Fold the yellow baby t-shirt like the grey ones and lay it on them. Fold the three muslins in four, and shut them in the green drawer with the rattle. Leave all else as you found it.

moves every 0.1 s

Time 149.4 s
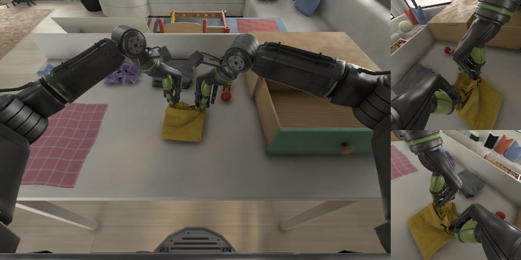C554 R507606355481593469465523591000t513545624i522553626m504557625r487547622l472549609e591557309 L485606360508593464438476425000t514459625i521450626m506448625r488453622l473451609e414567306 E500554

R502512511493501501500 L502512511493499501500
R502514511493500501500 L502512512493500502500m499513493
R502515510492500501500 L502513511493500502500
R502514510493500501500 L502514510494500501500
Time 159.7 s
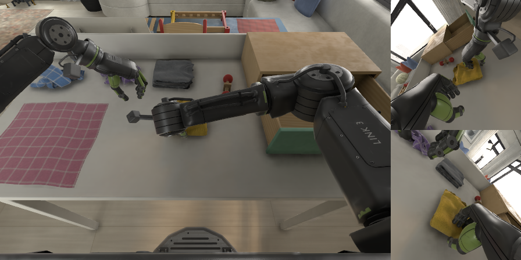C554 R496619342513599505517493598032t515524625i521571625m504570625r487571621l472573609e561557316 L454595356500600500406500466026t515474625i521433625m504433625r487433622l472431609e390564289 E500554

R501507500500501500500
R501511499
R501512499
R501510499
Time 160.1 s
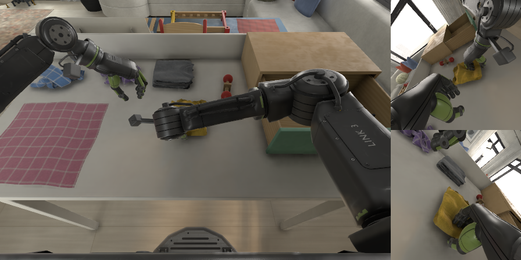C554 R496624343513599505518493598031t515524625i521570625m504569625r487571621l472573609e560560316 L454595356500600500406500466026t515474625i521433625m504433625r487433622l472431609e390564289 E500554

hold
hold
R501503499499500499500m500502501
R501502499
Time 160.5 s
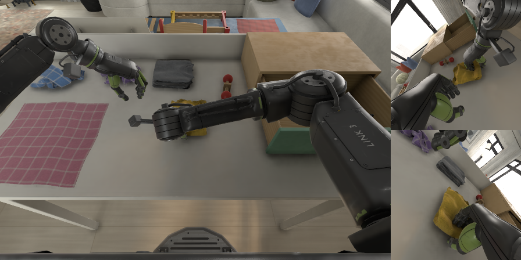C554 R496624343514599506518492598031t515524624i521570625m504569625r487571621l472573609e560560316 L454595356500600500406500466026t515474625i521433625m504433625r487433622l472431609e390564290 E500554

R501502498499500500500
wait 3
Rm501502501
Rm501503501
hold
hold
Ri500501501
R501502498500500500500m500502501
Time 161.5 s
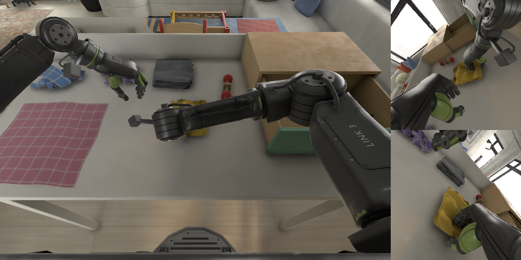C554 R496624343514599506518492598032t515524624i521570625m505570625r487571621l472573609e560560316 L454595356500600500406500466026t515474625i521433625m504433625r487433622l472431609e390564290 E500554

R501503498502500500500
R501503498504500499500
R502503498504500499500m499502501
R502503498503499500500
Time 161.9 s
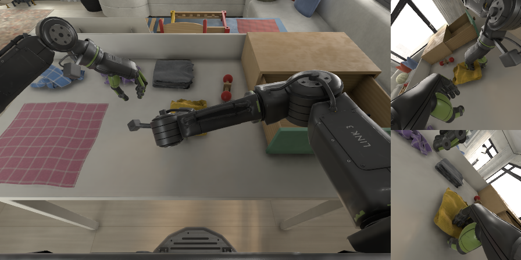C554 R496624343515598511518486597032t515524624i521570626m504571625r487571621l472573609e559561316 L454595356500600500406500466026t515474625i521433625m504433625r487433622l472431609e390564290 E500554

hold
R502503499500500500500i500501500
Rt500499500i500501499
hold
hold
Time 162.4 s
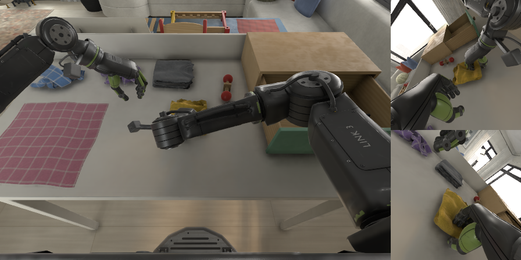C554 R496624343514598513517485597033t515524624i521571625m504571625r487571621l472573609e559561316 L454595356500600500406500466026t515474625i521433625m504433625r487433622l472431609e390564290 E500554

Ri501501500m501501501
R502502499t500504500i500497500m500495500r500495500l501495500
hold
Rt500504500i500497500m500494499r500495500l500495500
Rt500504500i500496500m500494500r500495500l500495500
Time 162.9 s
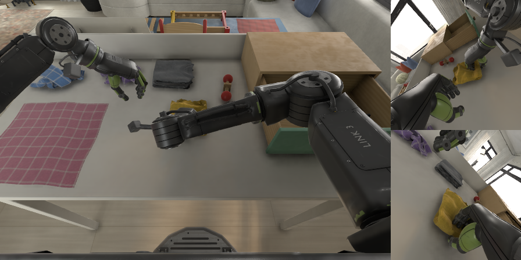C554 R496624343514598513517485597026t515527624i521569625m504567625r487566621l473568609e559561316 L454595356500600500406500466026t515474625i521433625m504433625r487433622l472431609e390564289 E500554

Rt500504500r500495500l500495500
Rt500504500i500496500m500495500r500495500l500495500
Rt500504500i500496500m500494499r500495500l500495500
Rt500504500i500496500m500494500r500495500l500495500
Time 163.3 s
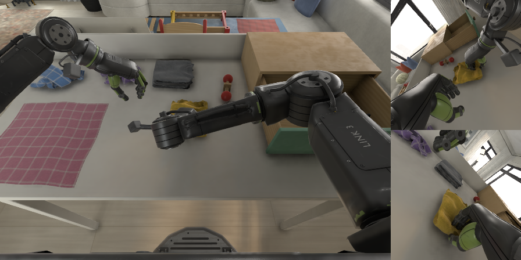C554 R496624343515598513517484597018t515531624i521565625m504562625r487560622l472561609e559561316 L454595356500600500406500466026t515474625i521433625m504433625r487433622l472431609e390564289 E500554

R501503498t500504500i500496500m500495500r500495500l500495500
Rt500505500i500495500m501497500r500495500l500495500
R501503497t500505500i500495500m501500500r500495500l500495500
Rt500506500i500494500r500494500l500494500
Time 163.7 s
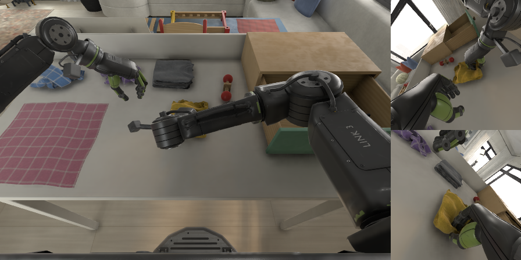C554 R496624343515598513517484597012t515534625i521562626m504560626r487554622l472555609e558561316 L454595356500600500406500466026t515474625i521433625m504433625r487433622l472431609e390564290 E500554

R501502497t500507499i500493499r500494500l500494500
Rt500508499i500494499r500494499
R501503498t501508499i500498499
Rt501508499
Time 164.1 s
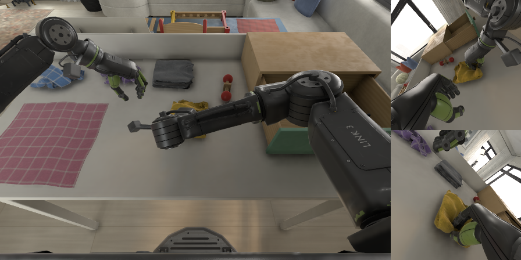C554 R496624343515598513517484597007t514538625i521559626m504560626r487549622l472549609e559560316 L454595356500600500406500466026t515474625i521433625m504433625r487433622l472431609e390564289 E500554

Rt502511496i500492498m500497499r501504500l501506500
R501502498t504527487i499483494m500492497
Rt506540476i499475489m500488495r501503500l500504500
Rt507542473i498473487m500487494
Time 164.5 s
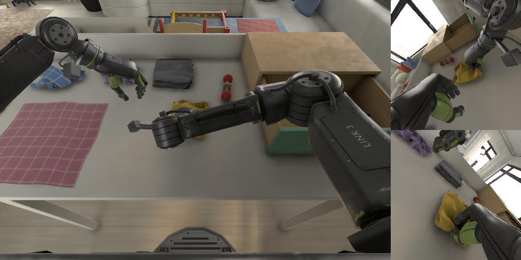C554 R496624343515598513517484597001t514544624i521559626m504559625r488552622l473554609e558561316 L454595356500600500406500466026t515474625i521433625m504433625r487433622l472431609e390564290 E500554

Rt507540474m501488494
hold
Rm501488494r500499500
hold
hold
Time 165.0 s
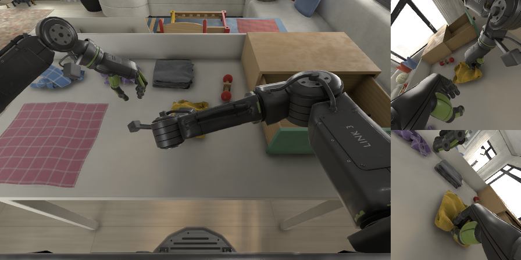C554 R496624343515598513517485597000t515545623i522559626m503559625r488552622l472554609e559561316 L454595356500600500406500466026t515474625i521433625m504433625r487433622l472431609e390564290 E500554

R501503498
hold
R501502498
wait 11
R501498499
R501494500
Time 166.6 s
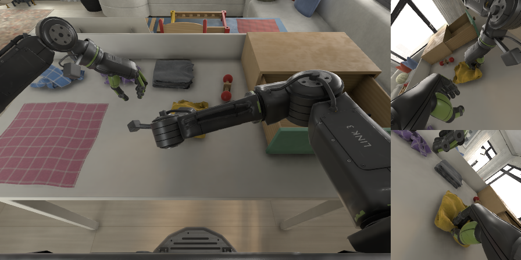C554 R496623343515598513517485597000t515545623i522559626m503558625r488552622l472554609e559560316 L454595356500600500406500466026t515474625i521433625m504433625r487433622l472431609e390564290 E500554

R501488501
R501482503
R501479504499500500500
R502480505498500500500
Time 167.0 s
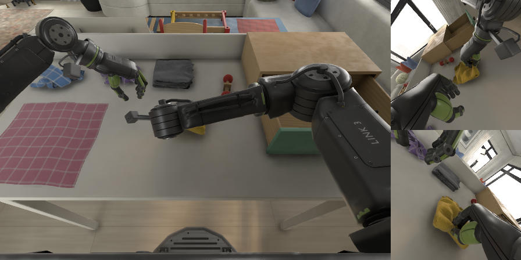C554 R496616344515598511517486598000t515546623i522559626m503558624r488552622l472554609e560557316 L454595356500600500406500466026t515474625i521433625m504433625r487433622l472431609e390564289 E500554

R502480506496500501500
R501480508495500501500e504487501
R501481509495500501500e501486501
R501482509495500501500
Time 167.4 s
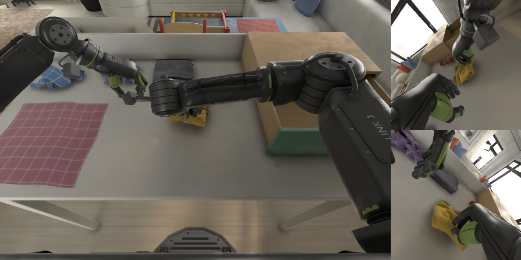C554 R496609347513599505518492598000t515546623i522559626m503558624r488552622l472554609e561552317 L454595356500600500406500466026t515474625i521433625m504433625r487433622l472431609e390564289 E500554

R501482509495500501500
R501482510496500501500
R501486508496500501500
R501489506
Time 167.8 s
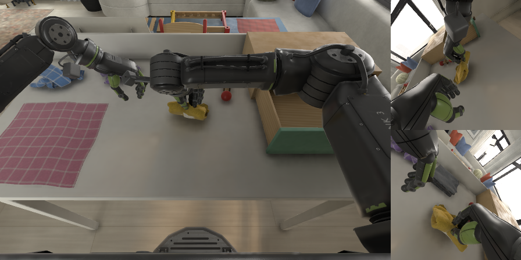C554 R496602352512599498518500598000t515546623i522559626m503558624r488552622l472554609e562548317 L454595356500600500406500466026t515474625i521433625m504433625r487433622l472431609e390564289 E500554

R501494503499500500500
hold
hold
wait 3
R502500499
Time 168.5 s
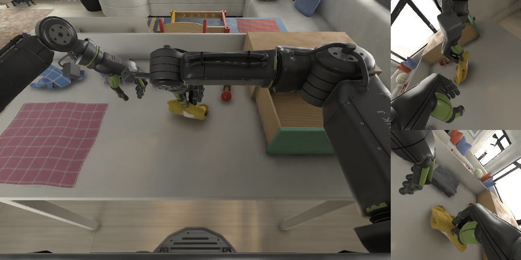C554 R496601352512599497518501598000t515546623i522559626m503558624r488552622l472554609e562548317 L454595356500600500406500466026t515474625i521433625m504433625r487433622l472431609e390564289 E500554

hold
hold
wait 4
R501493502
R501486506
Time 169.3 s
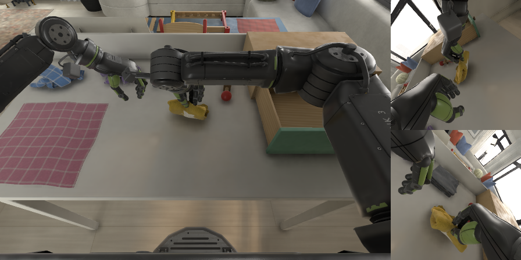C554 R496601352512599497518501598000t515546623i522559626m503558624r488552622l472554609e562547317 L454595356500600500406500466026t515474625i521433625m504433625r487433622l472431609e390564289 E500554

R501479510
R502475512
R502473512
R503476511500499500500
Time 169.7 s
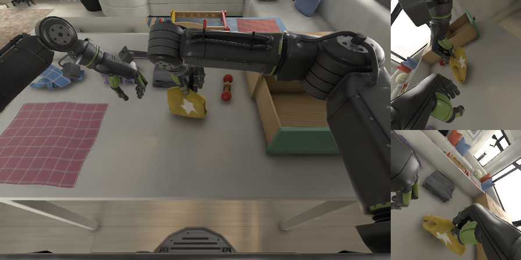C554 R496592357512599497518501598000t515546623i522559626m503558624r488552622l472554609e561543317 L454595356500600500406500466026t515474625i521433625m504433625r487433622l472431609e390564289 E500554

R503478510501497500500e501487499
R503479510501494500500e502487499
R504479509500490500500
R505481508500487500500
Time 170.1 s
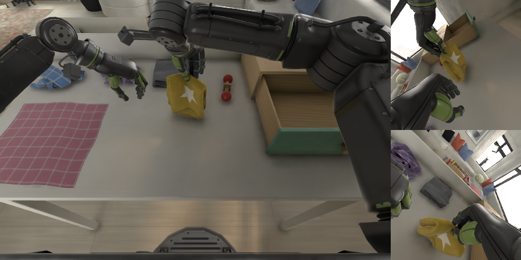C554 R497582363512599498509501600000t515546623i523559626m503558624r488552622l472554609e563538316 L454595356500600500406500466026t515474625i521433625m504433625r487433622l472431609e390564289 E500554

R505482506501486501500
R505484505501486501500
R505488504500486500500
R505492503500485500500
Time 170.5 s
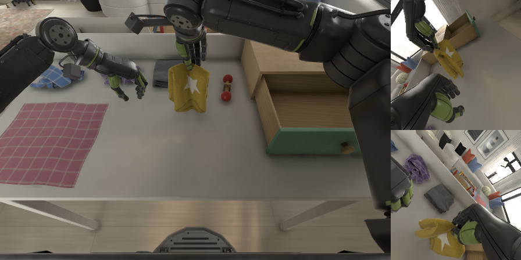C554 R499576366512599501487500599000t515546623i523559626m503558624r488552622l472554609e569536315 L454595356500600500406500466026t515474625i521433625m504433625r487433622l472431609e390564289 E500554

R505495502500485500500
R504496501500486500500
R504496500500486500500
R504497500500486500500
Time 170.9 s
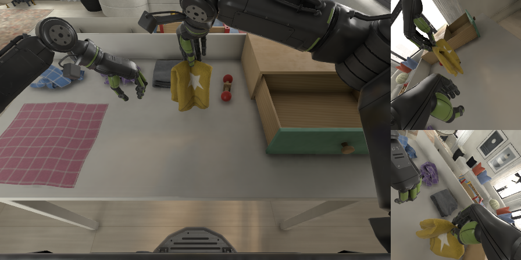C554 R500574367512599504469500595000t515546623i523559626m503558624r488552622l472554609e574537314 L454595356500600500406500466026t515474625i521433625m504433625r487433622l472431609e390564289 E500554

R505497501500486500500e512501497
R504497501500485501500
R504496501500485501500
R504498500500486500500
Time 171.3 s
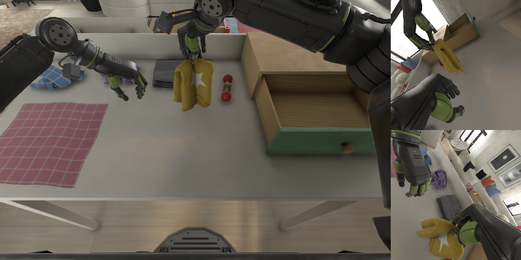C554 R501573368510599506446500584000t515546623i523559626m503558624r488552622l472554609e579538313 L454595356500600500406500466026t515474625i521433625m504433625r487433622l472431609e390564289 E500554

R504497500501486500500
R504498499500486500500
R504498500500486500500
R504498500500485500500
